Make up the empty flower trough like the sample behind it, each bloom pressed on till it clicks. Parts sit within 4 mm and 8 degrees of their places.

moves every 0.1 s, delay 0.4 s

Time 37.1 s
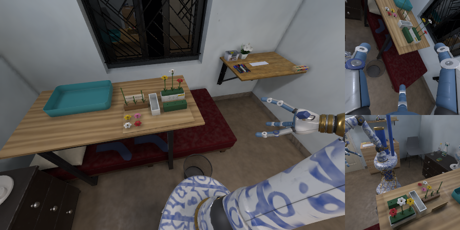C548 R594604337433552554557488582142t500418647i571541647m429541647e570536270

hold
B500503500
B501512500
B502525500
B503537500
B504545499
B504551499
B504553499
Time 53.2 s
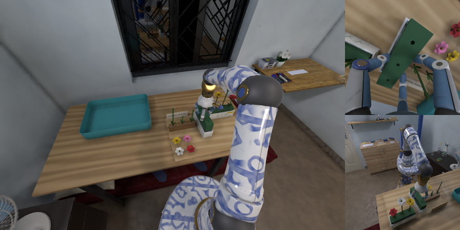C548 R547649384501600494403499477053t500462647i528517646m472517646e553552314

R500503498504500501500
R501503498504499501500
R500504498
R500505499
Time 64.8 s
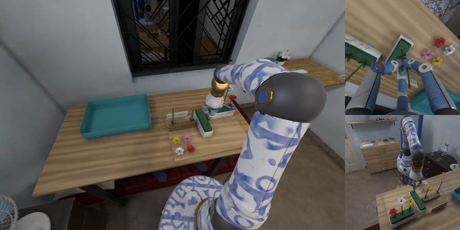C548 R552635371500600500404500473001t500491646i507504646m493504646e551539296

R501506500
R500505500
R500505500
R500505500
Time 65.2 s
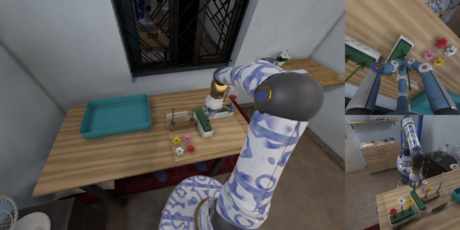C548 R552638371500600500404500473001t500491646i507504646m493504646e552540297

R501506500
R500506500
R500505500
R500505500
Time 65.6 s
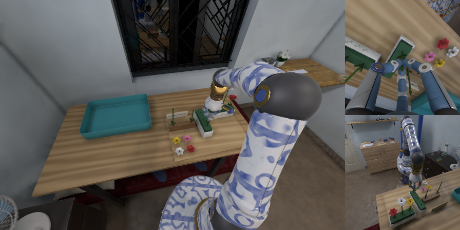C548 R552640371500600500404500473001t500491646i507504646m492504647e552540298

R501506500
R501506500
R500504500
hold
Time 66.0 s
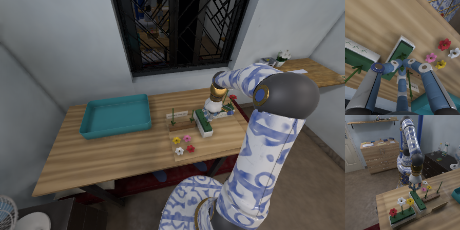C548 R552643371500600500404500473001t500491646i507504646m492504647e552541299

R500500500
hold
hold
R501501500t500507497i492496496m509495495
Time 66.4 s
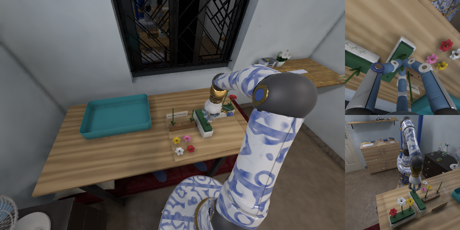C548 R553645371500600500404500473001t500491646i507504646m492504647e553541300

Rt500505498i495497497m506497497
Rt500502499i498499499m502499499
Rt500499500i500500499m499500500
Rt500498500i501500500m499500500
Rt500498500i501501500m498501500
Rt500498500i502501500m498501500
Rt500495500i506504500m495503500
Rt500492500i508505500m493505500
hold
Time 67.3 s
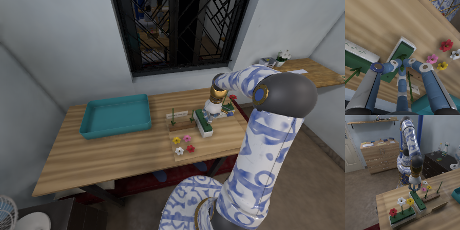C548 R553645371500600500404500473004t500489647i508505647m491505647e553541300

hold
hold
hold
R500498500t500499500i501501500m499501500
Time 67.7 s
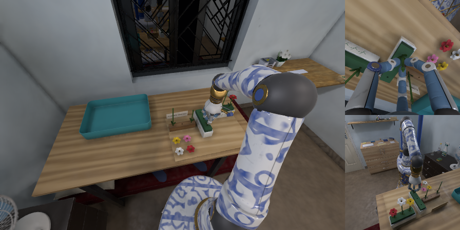C548 R553645371500600500404500473015t500484647i513508646m487507647e553541300

R500490499
R500479500t500499500
R498467501i501500500
R495461502
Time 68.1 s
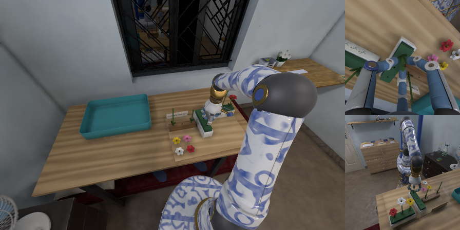C548 R553645371500600500404500473023t500480647i517510647m483510647e553541300

R489464505500503500500
R482474509500506500500t500499500i501501500m499500500
R473488515500510500500
R466497519500514500500
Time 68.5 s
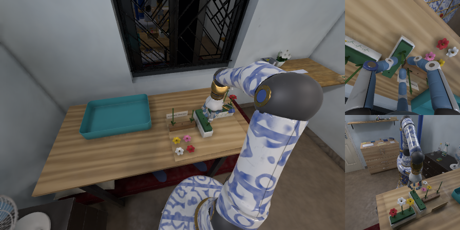C548 R553637371500600500404500473025t500479647i518510647m482511647e552540297

R467504519500515500500
R471509516500514501500
R478512512500508501500
R485512508
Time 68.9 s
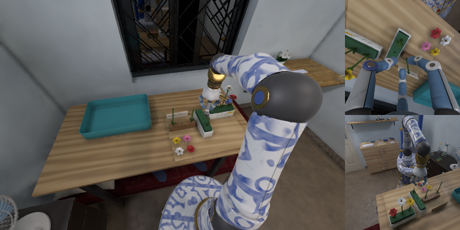C548 R545626375501600501402501481027t500479647i519511647m482511647e549539297

R494508504
R498503501
hold
hold
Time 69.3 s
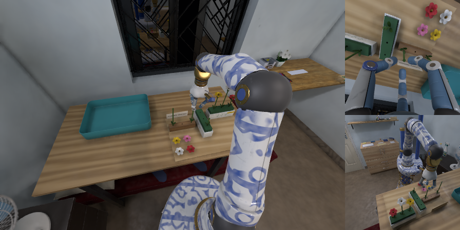C548 R533629382500600500400500500027t500478647i519511647m481511647e545543305

hold
hold
hold
R501505500500501500500
R501511501t500503500i497498500m502499500
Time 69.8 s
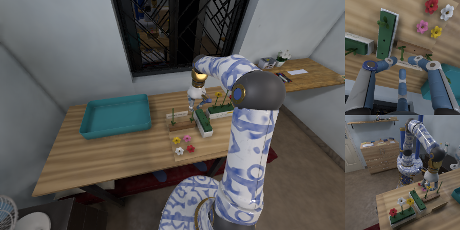C548 R531631383500600500400500500027t500478647i519511647m481511647e545544306

R501520502t500503499i496497498m505497498
R500527501t500502500i498499500m502499500
R500530500t500502499i497498499m503498499
R501528500t500505498i494497497m506496497
R501521500t500500501i501500500m499501500
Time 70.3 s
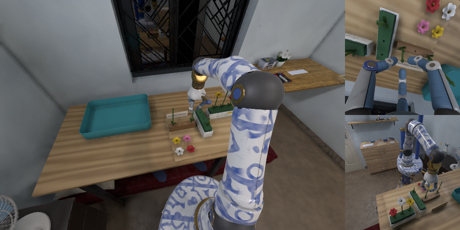C548 R531634384500600500400500501025t500480647i518510647m482510647e545545307

R500513500500500500500t500498501m497502501
R500506500
Ri501501501
hold
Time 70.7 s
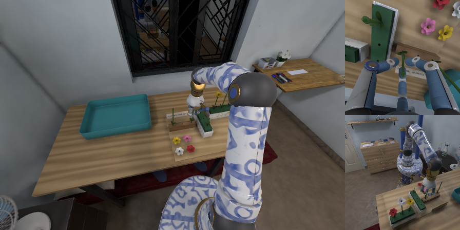C548 R532646384500600500400500500014t500484645i513508644m488507645e545548311

Rt500502500i499500500m502499500
Rt500504500i496498500m504498500
Rt500504500
Rt500504500i496498500m504498500
Rt500504500i496498500m504498500
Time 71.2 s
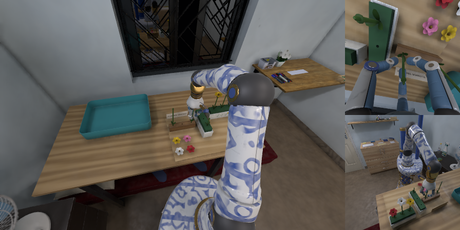C548 R532649384500600500400500500022t500481646i516509646m484509646e545549312

Rt500504500i496498500m504498500
Rt500504500i496498500m504497500
Rt500504500i496497500m504497500
Rt500504500i496497500m504497500
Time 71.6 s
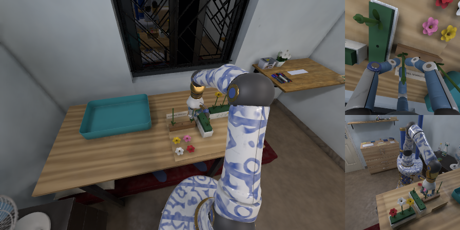C548 R532649384500600500400500500012t500486646i512507646m488507646e545549312

Rt500501500i499500500m501500500
Rt500503498i495498497m505498497
Rt500506496i491495494m510495494
Rt500508495i488493492m512493492
